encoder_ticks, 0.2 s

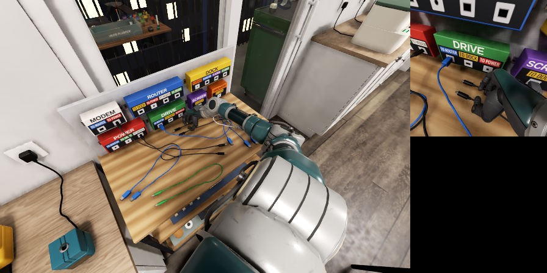R joints 6 54 -6 69 90 -43 -7, 527 -453 20, 12 48 -87, 97 -25 -1, 6, tips 17 32 106, 18 62 108, 6 44 75, -10 40 66, -21 39 60. Torso joints 757. Base. Head -52 52. Camera 99 -65 671, 38 -48 -79, -78 -62 0
2114,2663,1981,2832,3073,1554,1965,6,17,32,106,18,62,108,6,44,75,-10,40,66,-21,39,60,757,0,0,2048,1461,2635

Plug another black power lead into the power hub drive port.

2110,2663,1979,2839,3068,1559,1976,6,18,32,106,18,62,108,6,44,74,-11,40,66,-21,39,59,757,0,0,2048,1461,2635
